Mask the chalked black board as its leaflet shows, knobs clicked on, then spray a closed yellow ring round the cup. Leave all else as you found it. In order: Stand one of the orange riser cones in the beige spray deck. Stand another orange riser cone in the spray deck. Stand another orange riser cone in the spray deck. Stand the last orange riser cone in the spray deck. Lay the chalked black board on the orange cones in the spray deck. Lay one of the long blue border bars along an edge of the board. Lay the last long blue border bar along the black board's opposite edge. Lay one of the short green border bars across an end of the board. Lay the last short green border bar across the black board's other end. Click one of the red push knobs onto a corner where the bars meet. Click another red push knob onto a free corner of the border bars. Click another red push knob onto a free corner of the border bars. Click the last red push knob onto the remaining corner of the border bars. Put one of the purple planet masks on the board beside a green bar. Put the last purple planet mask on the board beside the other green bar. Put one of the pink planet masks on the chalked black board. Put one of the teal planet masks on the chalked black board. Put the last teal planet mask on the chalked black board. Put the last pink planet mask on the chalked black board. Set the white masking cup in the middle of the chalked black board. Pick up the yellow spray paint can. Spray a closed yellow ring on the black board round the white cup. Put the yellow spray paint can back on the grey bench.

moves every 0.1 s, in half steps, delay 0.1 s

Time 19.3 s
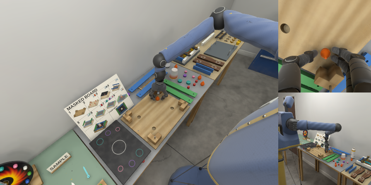C549 R525716423499600501403498523042t500467677i515531678m485532678e614583458

R499480498
R501466497
R501456497
R506450499
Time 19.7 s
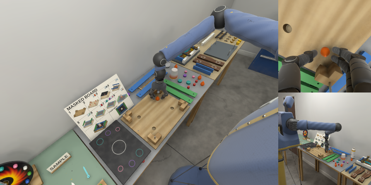C549 R525712423498600501403498523043t500466677i515532678m485532678e615581459

R522442505e527464507
R544442515
R571462525500498500500
R592482533499496498500e599486513
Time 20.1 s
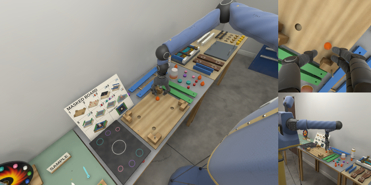C549 R530701425498600501403498523043t500466677i515532678m485532678e622573460

R601494535499494498500e601490509
R601498535499494498500e605496504
R599498536499494498500e608494500
R600500533e612500496
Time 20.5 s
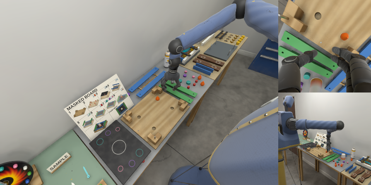C549 R548699432498600501402498519043t500466677i515532678m485532678e645570462

R599492536502496499500e611492491
R603498536501494497500
R599496536499494498500
R601500535499496498500
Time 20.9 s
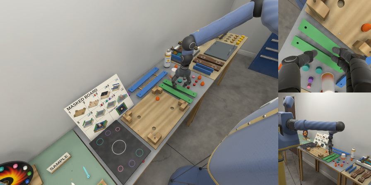C549 R570699440498600501401498516043t500466677i515532678m485532678e669569461

R601498535499496498500e605500472
R602498537501494497500e602496468
R601496535501494497500e602500464
R601496535499496498500e597504460
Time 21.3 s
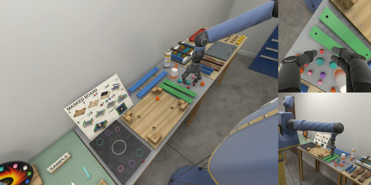C549 R592699448499600500401499512043t500466677i515532678m485532678e693569455

R601496535499496498500e595504457
R598498534502496499500e593508453
R589506531502496499500e579510457
R575512527501496497500
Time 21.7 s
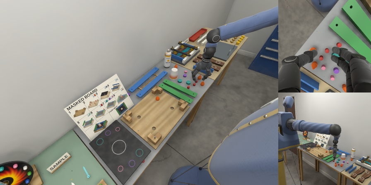C549 R617699458499600499400499508043t500466677i515532678m485532678e714570445

R553518517
R531522509
R514512503
R503502498500500500500
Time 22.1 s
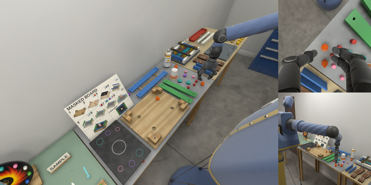C549 R629703462500600499400500506043t500466677i515532678m485532678e723572440

hold
hold
hold
hold
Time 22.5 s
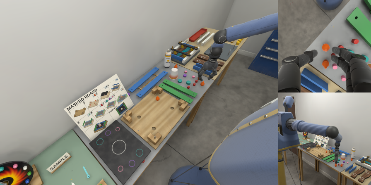C549 R630704463500600499400500506043t500466677i515532678m485532678e724572439

R498496497
hold
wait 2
R498512497
R497530495
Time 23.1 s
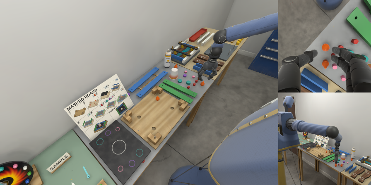C549 R630704463500600499400500506043t500466677i515532678m485532678e724572440

R497544495503500501500
R495548496
R498542497e486512508
R500530496e490506506
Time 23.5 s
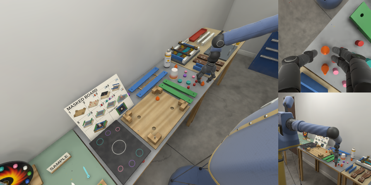C549 R629713462500600500400500506043t500466677i515532678m485532678e721575441

R500514496
hold
hold
hold
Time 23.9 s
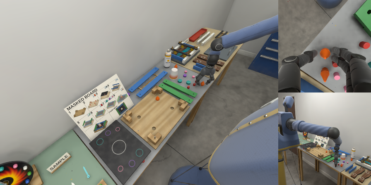C549 R629718462500600500400500506043t500466677i515532678m485532678e719576442

Rt500504500i500496500m500495500
R499496498t500505500i500495500m500494500
Rt500505500m500494500
Rt500505500i500495500m500494500
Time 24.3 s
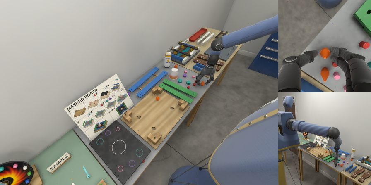C549 R629718462499600500400499506037t500469676i515529678m485529678e719576442

Rt500505500i500495500m500494500
Rt500505500i500495500m500494500
Rt500505500i500495500m500494499
Rt500499500i500495500m500499499
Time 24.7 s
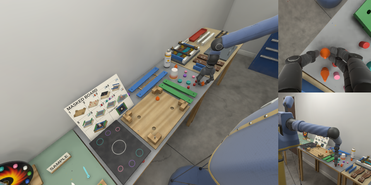C549 R629718462499600500400499506028t500474677i515524678m485523679e719576442

Rt500501500i500499500m500498499
Rt500507498i500497499m500494498
Rt500513495i500494497m500490497
hold
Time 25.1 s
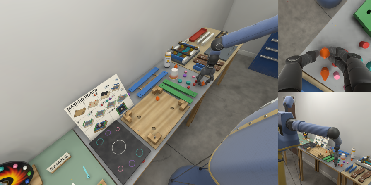C549 R629718462499600500400499506025t500474677i515522678m485522678e719576442

R498494497t500511496i500493498
R498476497m500490497
R497456495
R491434489
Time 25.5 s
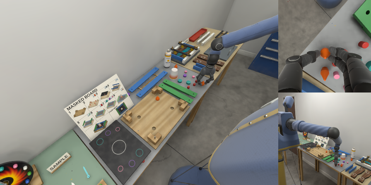C549 R629716462499600500400499506023t500476676i515522678m485522678e720575442

R482420483500498500500t500511497m500489497
R463420469500492500500t500513496i500491497m500488496
R444434454499484498500t500514495i500490497m500487496e467474520
R426460444499476498500t500515495e439478534
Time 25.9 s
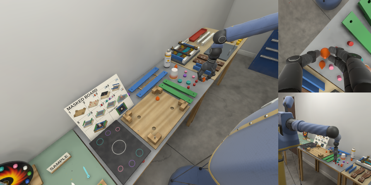C549 R625701458499600501400499503023t500476676i515521678m485522678e722572441

R417484436499470498500e424490541
R417496429499466498500t500513495i500492497m500489496e422498540
R414496428500464500500t500511496i500493498m500490497e414494540
R415498430500466500500e409494539
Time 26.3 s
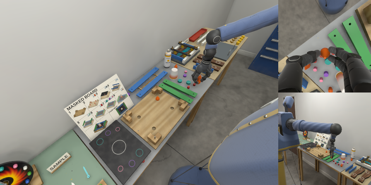C549 R608696445500600500402500482023t500476676i515521678m485522678e706568449

R416496431498466501500i500494498e406500534
R418498430498466501500t500511497e401500529
R418498430500466500500
R415496430500466500500
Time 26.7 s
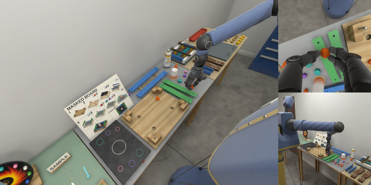C549 R590696431500600500410500457023t500476676i515521678m485522678e683567458

R414498428498466501500m500491497e392504518
R415498430498466501500e389498513
R416496431500466500500t500511496i500493498m500490497
R416498431500466500500
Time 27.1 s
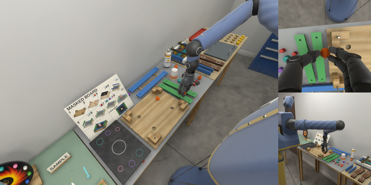C549 R571696416500600500424500435023t500476677i515521678m485522678e656566462

R418504430499466503500
R433522443499474503500e410522494
R451538457500482500500t500512496
R469542472498490501500t500513495i500492497m500489496
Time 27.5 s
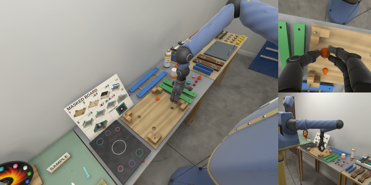C549 R555698402500600500441500419023t500476677i515521678m485522678e631569462

R486534485t500514494i500491496m500488496
R496518493t500515494i500490496m500487496
R500504496t500513495i500492497m500489496
Rt500510497i500494498m500491497
